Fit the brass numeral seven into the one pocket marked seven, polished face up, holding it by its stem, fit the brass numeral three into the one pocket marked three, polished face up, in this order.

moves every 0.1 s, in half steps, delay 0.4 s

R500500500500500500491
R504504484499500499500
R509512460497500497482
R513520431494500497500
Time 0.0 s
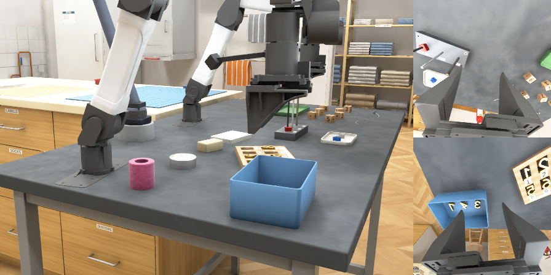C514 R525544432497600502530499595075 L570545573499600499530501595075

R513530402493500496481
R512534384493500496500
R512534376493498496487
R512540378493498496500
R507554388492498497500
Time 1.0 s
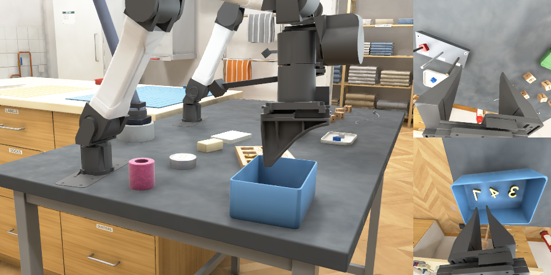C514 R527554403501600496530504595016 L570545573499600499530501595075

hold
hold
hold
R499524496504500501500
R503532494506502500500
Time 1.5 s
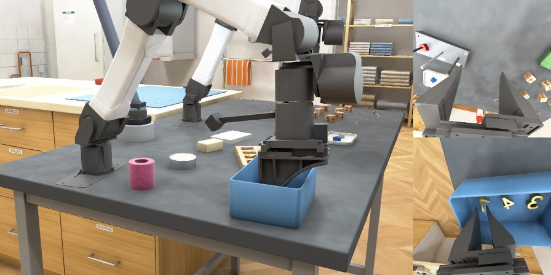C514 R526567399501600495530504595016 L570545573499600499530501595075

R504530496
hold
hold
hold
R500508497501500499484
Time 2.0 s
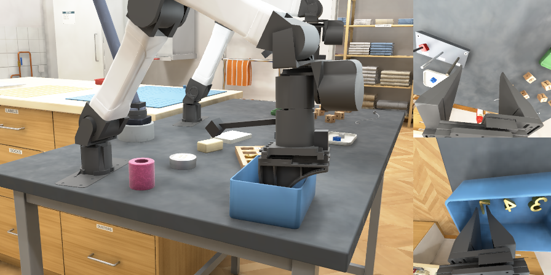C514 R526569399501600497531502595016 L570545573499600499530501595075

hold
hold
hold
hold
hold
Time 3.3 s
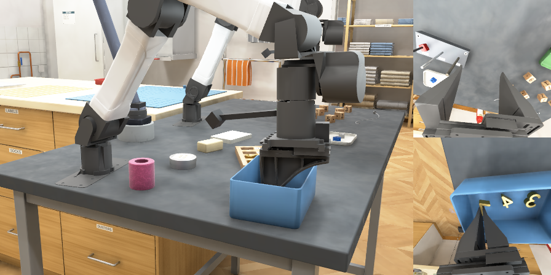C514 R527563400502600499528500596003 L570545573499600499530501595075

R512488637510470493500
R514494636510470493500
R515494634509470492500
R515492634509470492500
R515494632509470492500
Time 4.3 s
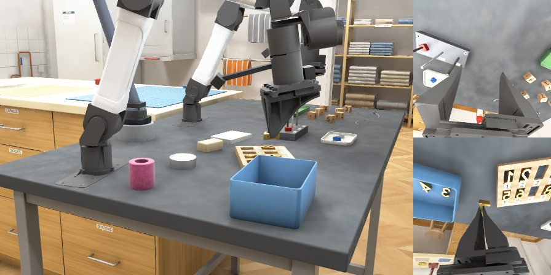C514 R535550446513598513484489598003 L570545573499600499530501595075

R508550602508478503500
R505552585506482503500
R503552559
R501548535
R499536518501498501500
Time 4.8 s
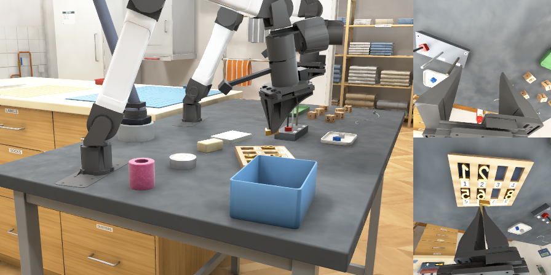C514 R538555471513597522465483592003 L570545573499600499530501595075

hold
hold
hold
R501516499
R507520490
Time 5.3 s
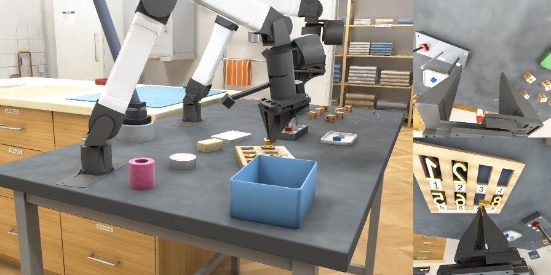C514 R540562480512596525459482589003 L570545573499600499530501595075

R506524492
R506524494501500504500
R504522496
R504522496501500504500
R497516494501500504500
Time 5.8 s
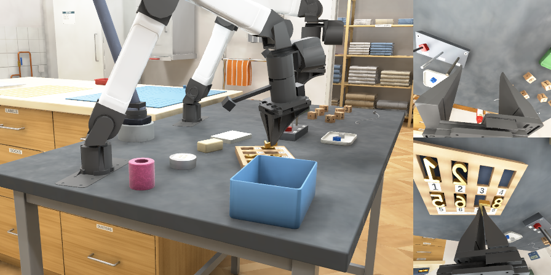C514 R540564479511596525459482589003 L570545573499600499530501595075

R492514494500500506500
R490512493500500508500
R487512490
R492512491
R494514494500498506500
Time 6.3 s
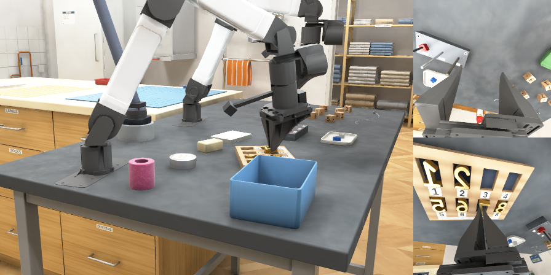C514 R540567479509597524459481589003 L570545573499600499530501595075

R497516497
R499514499499498504500
R500508500492498503500
R500504503483498506500
R500504500476500510500
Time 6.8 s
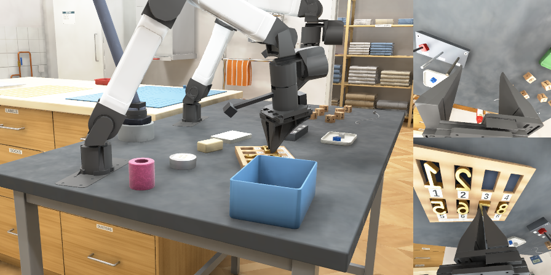C514 R540568478508597525459480589003 L570545573499600499530501595075

R500502500473498513500
R500502500480498511500
hold
hold
R501500501499502501510
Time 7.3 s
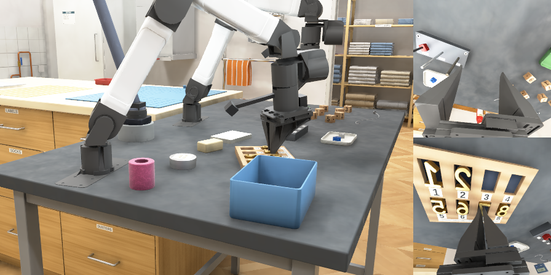C514 R540568479504599516459487590003 L570545573499600499530501595075

R501502501499502501506
R501502501497500500500
R501502501497500500497
R501500501
R503480503499500499504
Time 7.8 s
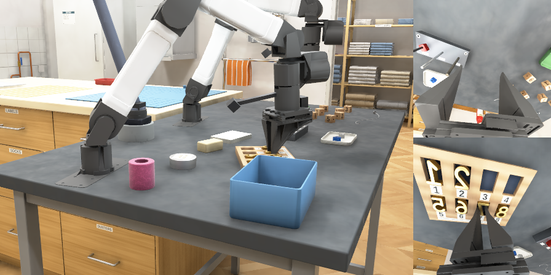C514 R540568479501599511459490591013 L570545573499600499530501595075

R507458504501500496500
R507438504503498494500
R506422503504492493500
R503406494506484489500
R501400479507476484506
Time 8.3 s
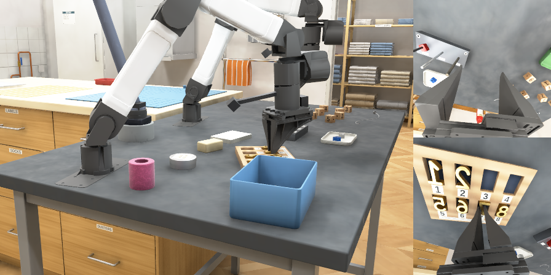C514 R540567478501599510459491591009 L570545573499600499530501595075

R495424449510470482500
R489460418513468482505
R485486394513466482500
R482498385511466483506
R479500388513464484500
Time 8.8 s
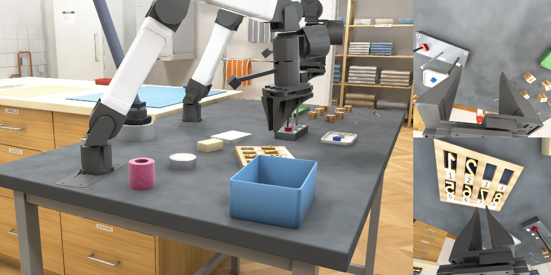C514 R540553477504599513450490586015 L570545573499600499530501595075

R478498390514464486505
R483500387514466486500
R490500383516466484506
R488500383516468484500
R483504390516468487500
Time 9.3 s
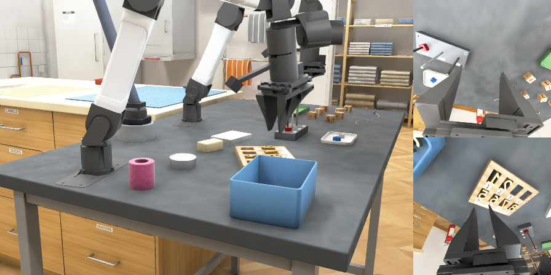C514 R537551455511597524430490570031 L570545573499600499530501595075

R488530405514472489500
R495558424513478490500
R497574452
R496578476506494497503
R493568493
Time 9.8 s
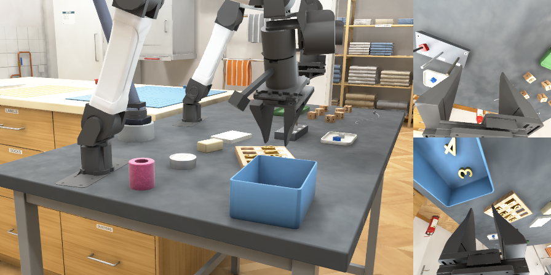C514 R535551431513592536414493551037 L570545573499600499530501595075

R496554501
R497536503
hold
hold
hold
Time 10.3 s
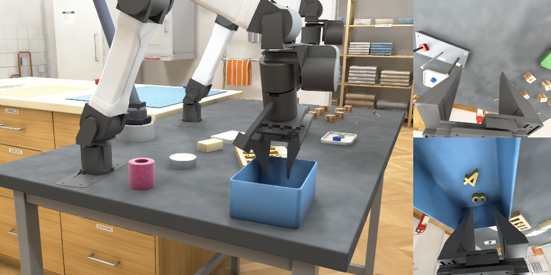C514 R534563423514590540410495544040 L570545573499600499530501595075

R506516500503498500500
R510520499501498499500
R510522496
R508520497
R506516500503498500500
hold
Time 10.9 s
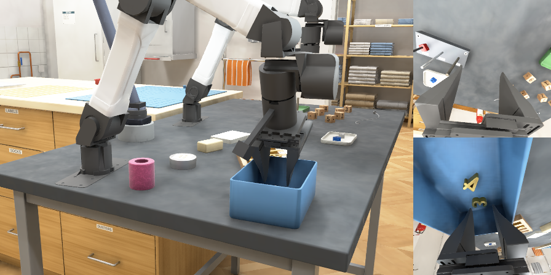C514 R534566422514590540410495544040 L570545573499600499530501595075

hold
hold
R503506500501500499460
hold
hold
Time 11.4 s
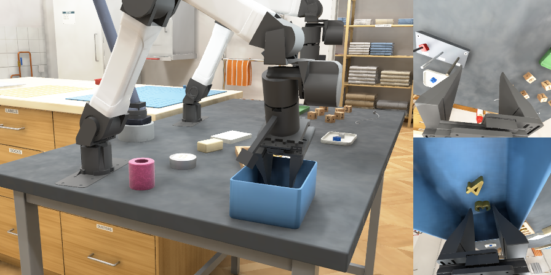C514 R535569422514590541410495543040 L570545573499600499530501595075

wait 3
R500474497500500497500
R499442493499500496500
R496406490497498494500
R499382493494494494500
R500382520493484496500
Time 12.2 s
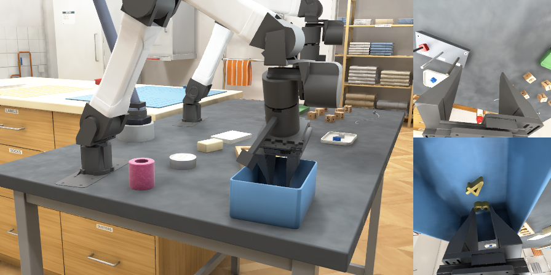C514 R535569422514590541410495543029 L570545573499600499530501595075

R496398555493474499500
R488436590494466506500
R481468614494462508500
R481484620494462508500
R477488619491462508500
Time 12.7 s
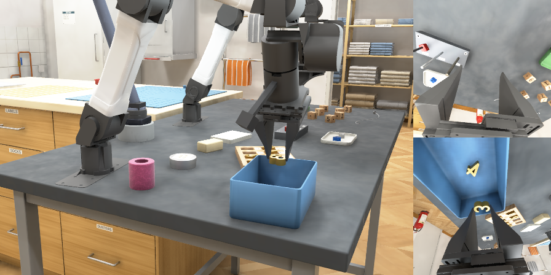C514 R534552423512591540408495539030 L570545573499600499530501595075

R476492617491462508500
R477498616491462508500
R478514612491464508500
R483528607490466510500
R483542599490470510500
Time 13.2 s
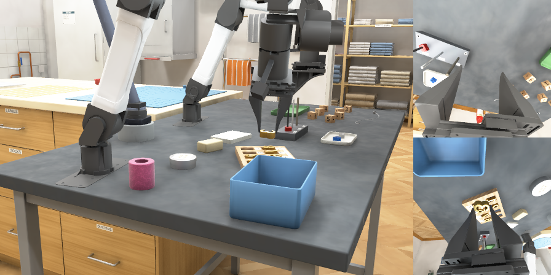C514 R531547446496592538401490513029 L570545573499600499530501595075

R483554590491472508500
R483564573493478507500
R484566558493484507500
R489560537494490506500
R491548520
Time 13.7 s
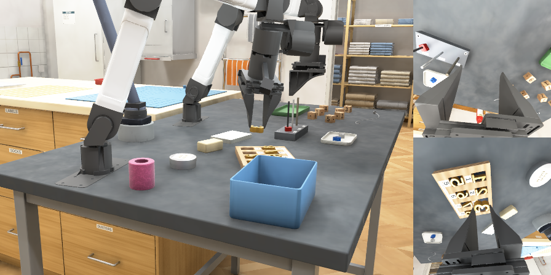C514 R528551469483594530402486488029 L570545573499600499530501595075

R494532508
R494520503
hold
hold
R490514501496500507500
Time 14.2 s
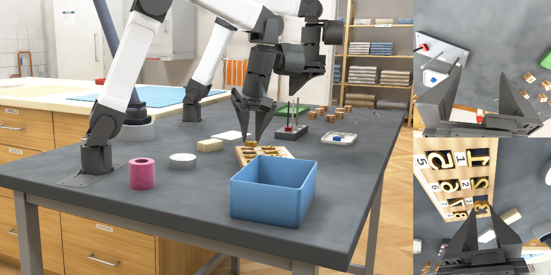C514 R526562479478594525404483479029 L570545573499600499530501595075

R487518501493500510500
R492520503
R500518503497500506500
R507514504499500501500
R508510506500500497500
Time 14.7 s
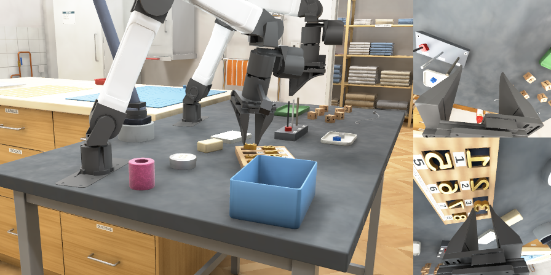C514 R526563479477594525404482479029 L570545573499600499530501595075

R510508507
R511510509
R510510507500500497500
R508512506
R507514504500500500500
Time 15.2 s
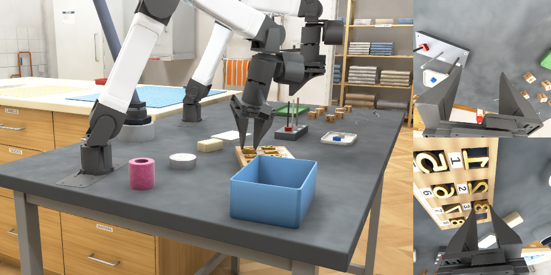C514 R525565480474594523404479479029 L570545573499600499530501595075

R504516501
R504506499506500492500
R501498499514502483500
R501496499521502479500
R501494499526502480500
